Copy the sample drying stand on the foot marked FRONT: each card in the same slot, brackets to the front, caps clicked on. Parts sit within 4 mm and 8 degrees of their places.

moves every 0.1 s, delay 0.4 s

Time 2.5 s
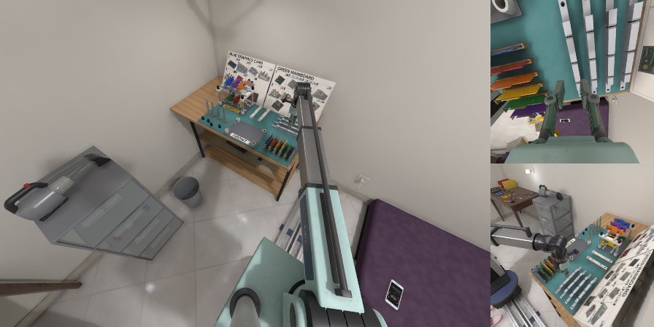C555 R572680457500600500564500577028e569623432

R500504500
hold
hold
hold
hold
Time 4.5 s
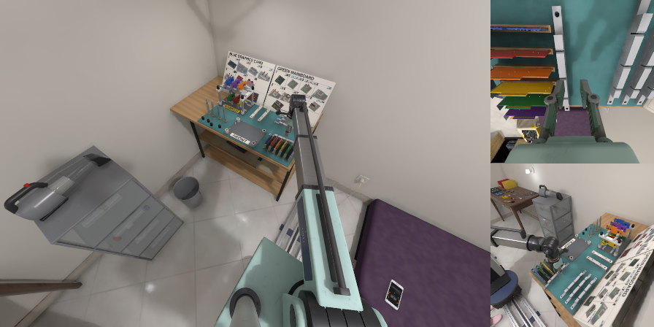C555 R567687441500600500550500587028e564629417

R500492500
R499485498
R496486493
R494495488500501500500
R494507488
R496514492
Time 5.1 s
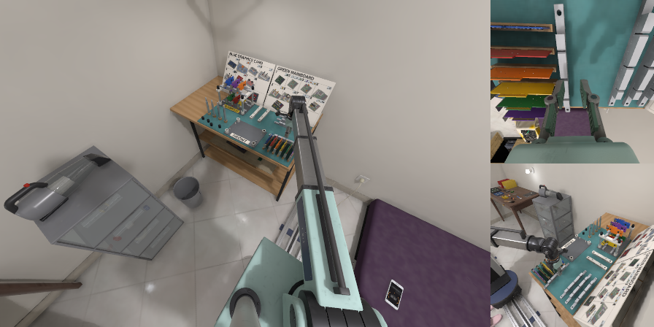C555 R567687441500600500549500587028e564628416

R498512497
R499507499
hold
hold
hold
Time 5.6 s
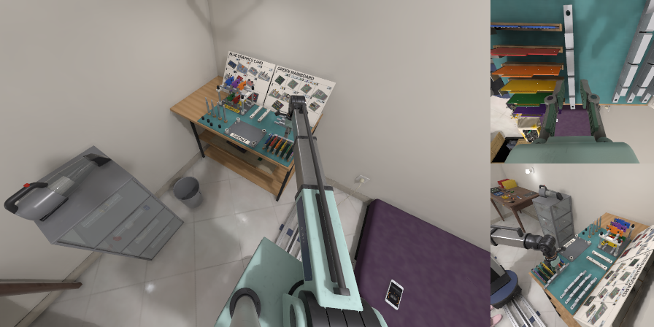C555 R565687437500600500550500586028e562629413

R500505500
R500510500
R500514500
R500516500
R500516500
R500516500
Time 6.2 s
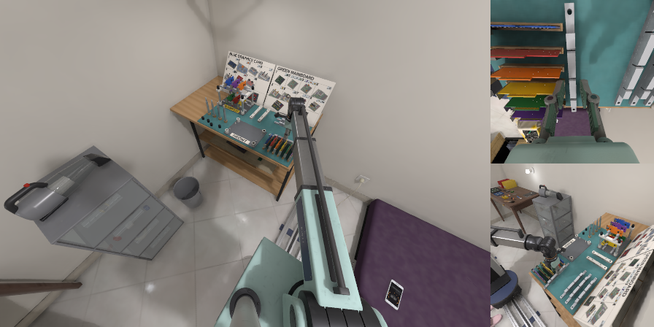C555 R565689437500600500550500587028e562631412

R500515500
R500514500
R500512500
hold
hold
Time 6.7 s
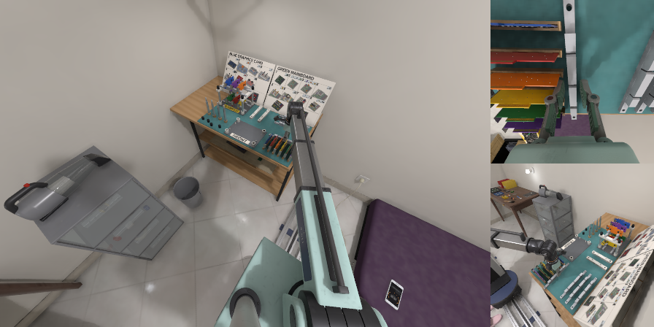C555 R564695437500600500550500587028e562636413

hold
R502510504
hold
R502509504
R502507504
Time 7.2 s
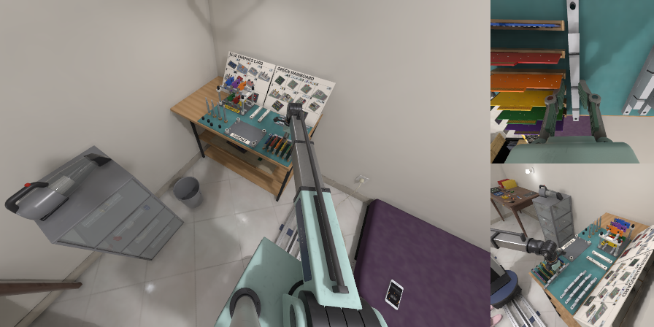C555 R564695437500600499550501586027e562637414

R502505504
R502503503
R502501503
R501499502
R501498501
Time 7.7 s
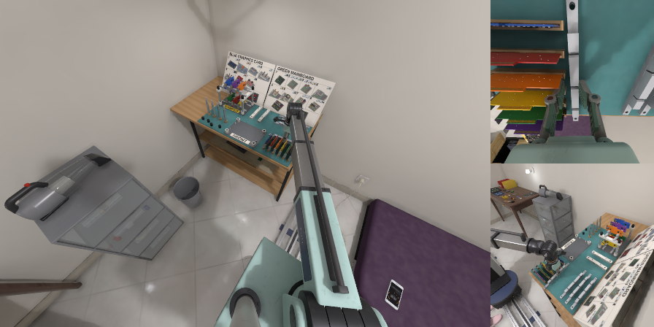C555 R564695438500600499550501586027e562637414

hold
hold
hold
hold
R500500500500500500472
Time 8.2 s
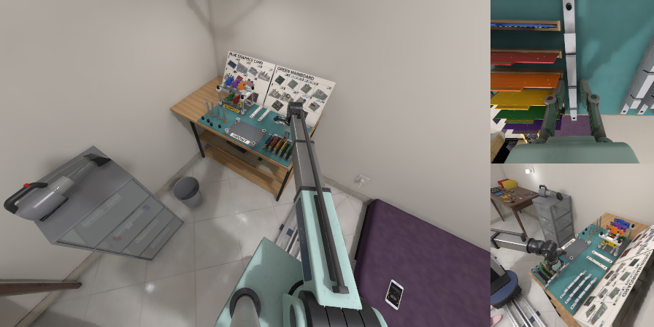C555 R565694437500600500550500586028e562636413

hold
hold
hold
R500499500
R500491500
R499480500
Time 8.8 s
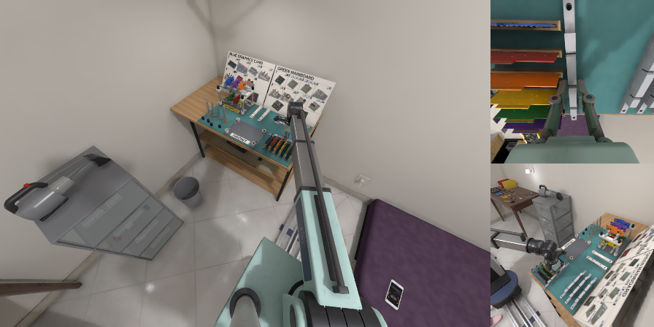C555 R565694437500600500550500586013e562636413

R497463500
R492450501500501500500
R480444504
R466447506
R451462509500501500500
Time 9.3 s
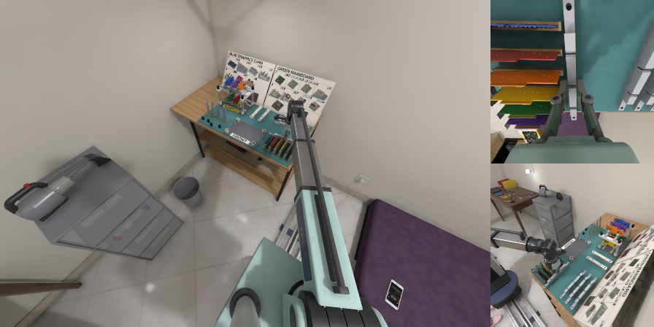C555 R564687437500600500550500586013e562631412

R440478510
R434493511500502501500
R431503512
R430508512500502501500
R430510512
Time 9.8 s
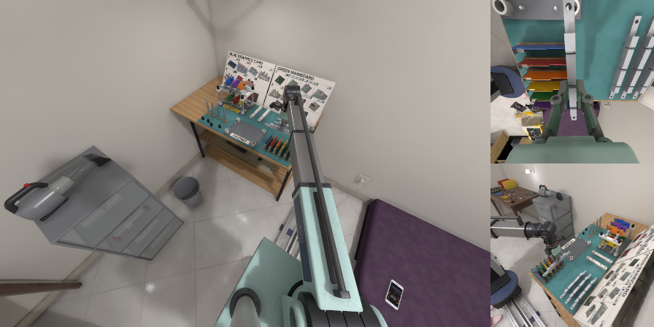C555 R551671440501600500551500586013e550615415

R430510512500501500500
R431510512500501500500
R431512512500501500500
R433516511
R442522510500501500500
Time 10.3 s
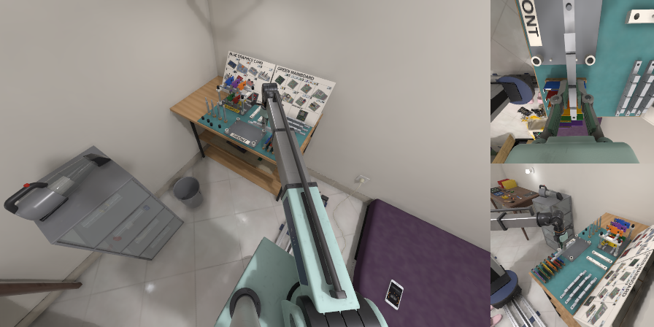C555 R520673445500600500553500585013e525617420

R454527508
R471528505500501501500
R485525502500501501500
R495516500
R499509500
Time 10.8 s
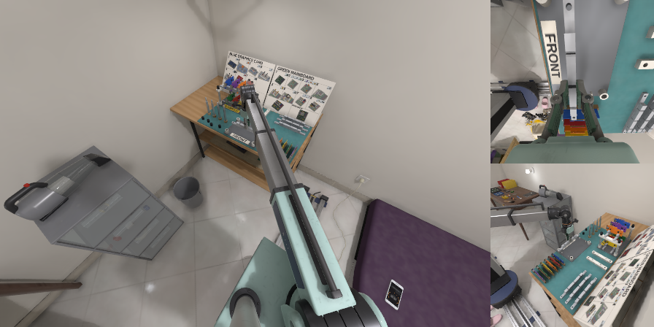C555 R496681449501600500554500584013e502623425

hold
hold
hold
hold
R501501500
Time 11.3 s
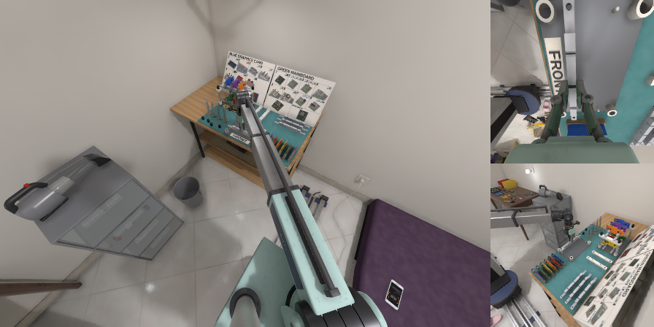C555 R493687449500600500555500583013e499629425

R501503500
R501505500
R501506500
R501507500
R500507500
R500508500
R500508500
R500508500
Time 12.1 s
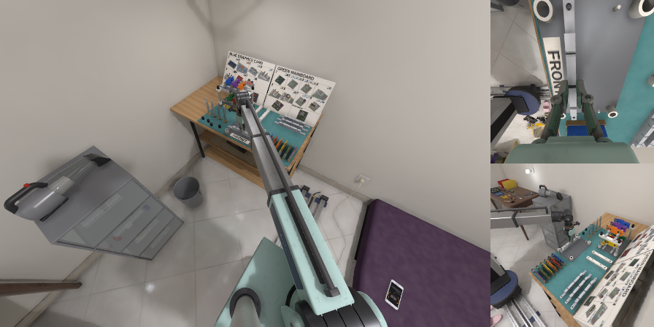C555 R494689449500600500555500583013e500631425

R500508500
R500507500
hold
hold
R500502500500500500515
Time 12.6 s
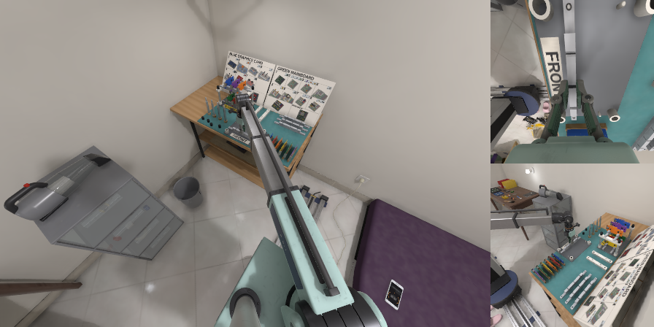C555 R494692449500600500555500583013e500634425

hold
hold
hold
hold
hold
R500499500
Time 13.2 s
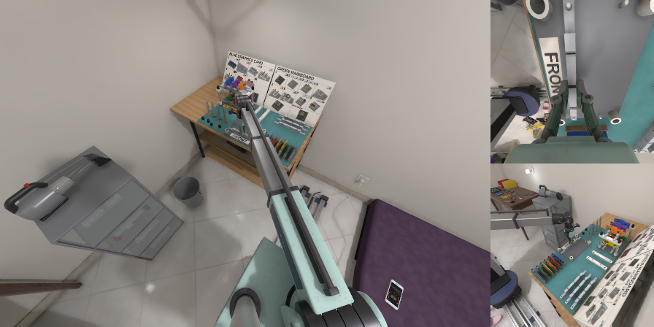C555 R494693450500600500555500583027e500635426

R500492500
R501483500
R510472502
R522464505
R540467509
R554476512
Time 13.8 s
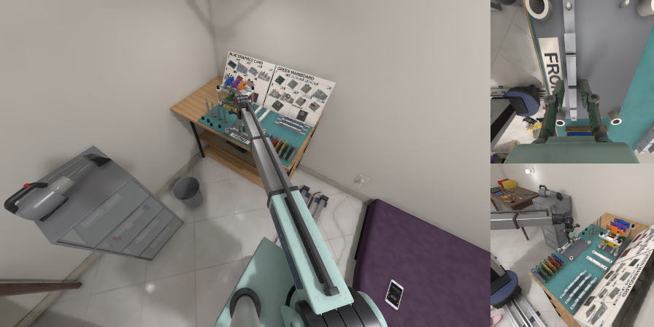C555 R494692449500600500555500583028e500633425

R565488514
R569495515
R570498515
R570500516
R570500516
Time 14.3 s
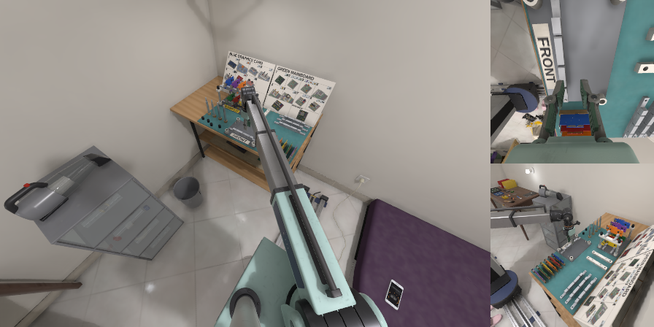C555 R509680453500600500555500583028e514623429

R570500515
R570500515
R570500515
R570501515
R570503515
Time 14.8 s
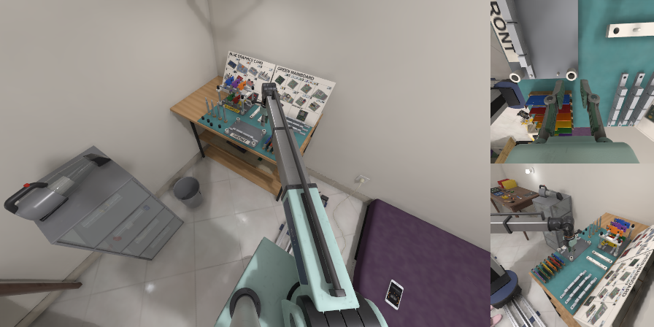C555 R535680459500600500555500583028e539623435

R564509514
R556515512
R539520509
R523521505
R510516502
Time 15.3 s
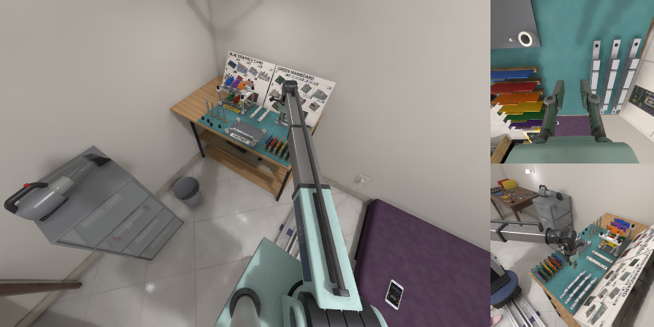C555 R563680465500600500555501583028e564623441

hold
R500504500
hold
hold
hold
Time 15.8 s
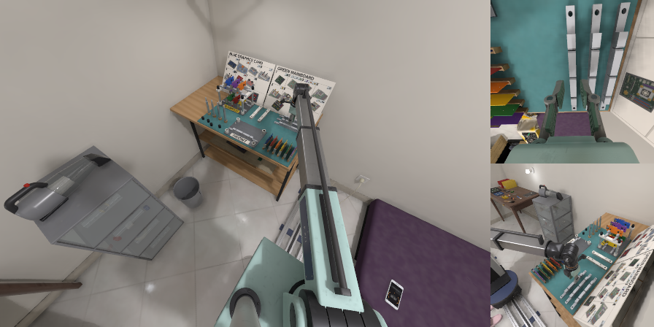C555 R576687468500600500555500583028e573630443

R500504500
R500509500
R500514500
R500515500
R500516500
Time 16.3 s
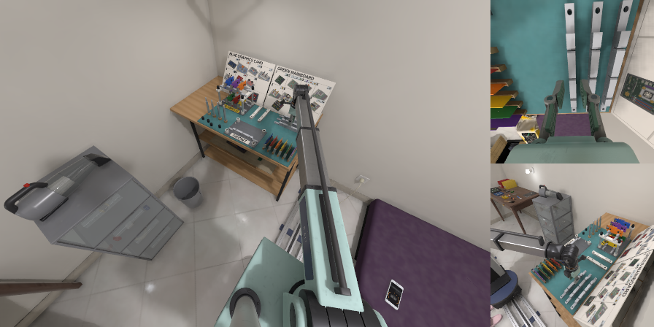C555 R576688468500600500555500583028e573630443

R500516500
R500516500
R500515500
hold
R500505500
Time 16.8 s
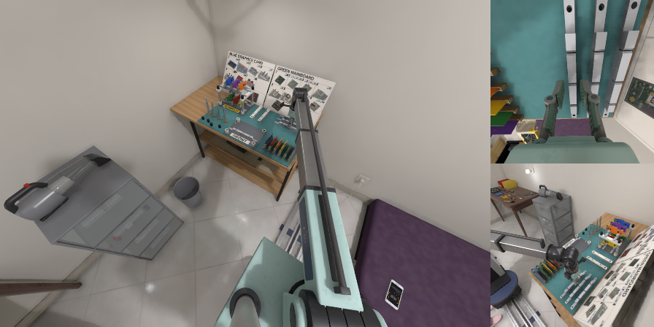C555 R576695468500600500555500583028e573635443

hold
hold
R500500500500500500472
hold
hold
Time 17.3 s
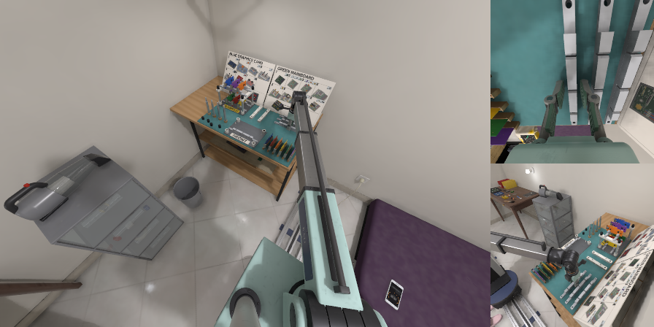C555 R576698468500600500555500583028e573639443

hold
hold
hold
R500499500
R500491500
R497481500
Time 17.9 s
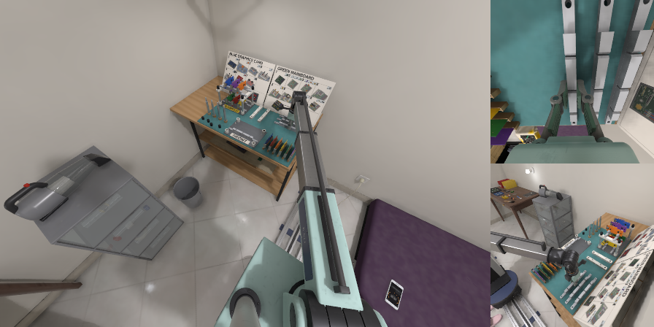C555 R576698468500600500555500583013e573639443

R483470499
R467464498
R449469497
R439476497
R432485496
R430491496
R428494496
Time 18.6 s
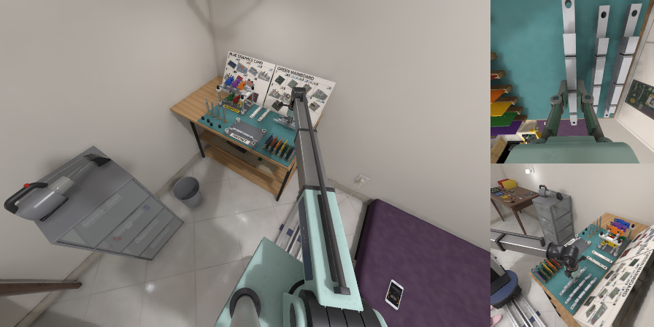C555 R568687467500600500555500583013e565629442

R428495496
R428496496
R429496496
R429498496
R430501497
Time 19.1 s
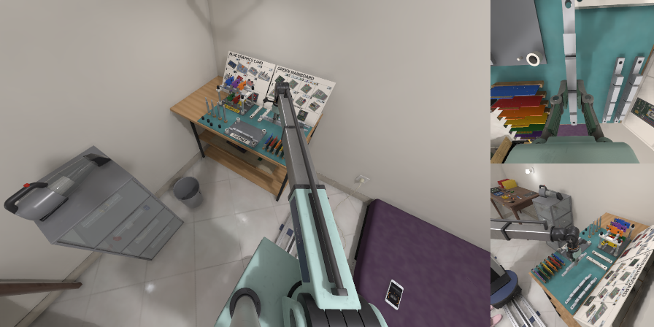C555 R540683466500600500555500583013e540625441

R437509497
R448517497
R467522498
R483523499
R495516500
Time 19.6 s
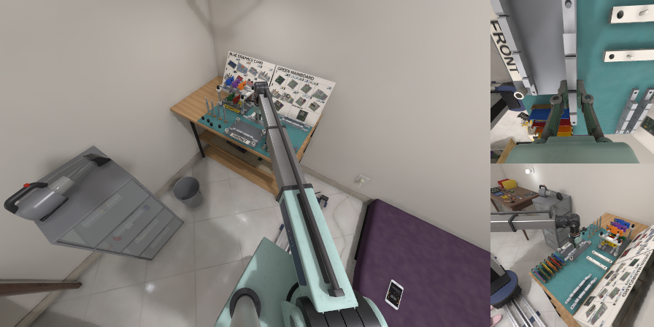C555 R511683464500600500555500583013e515625440

hold
R500502500
hold
hold
R500501500
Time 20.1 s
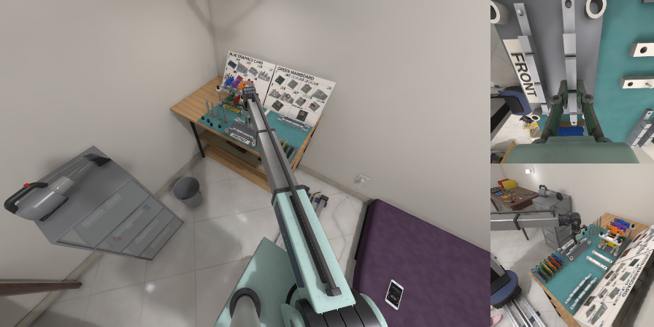C555 R503690464500600500555500583013e508632439

R500502500
R500504500
R500506501
R500507500
R500508500
R500508500
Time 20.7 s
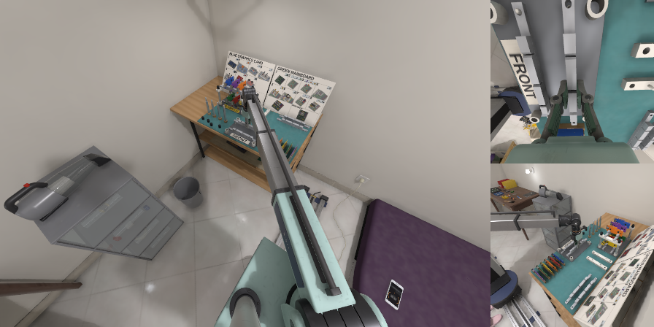C555 R503691464500600500555500583013e508633439

R500508500
R500508500
R500507500
R500507500
R500505500
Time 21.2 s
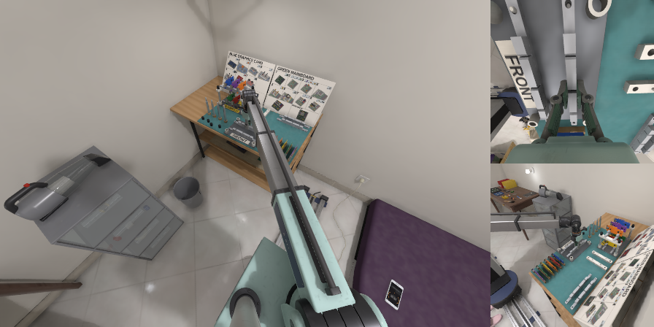C555 R503694464500600500555500583013e508635439

hold
hold
R500502500500500500515
hold
hold
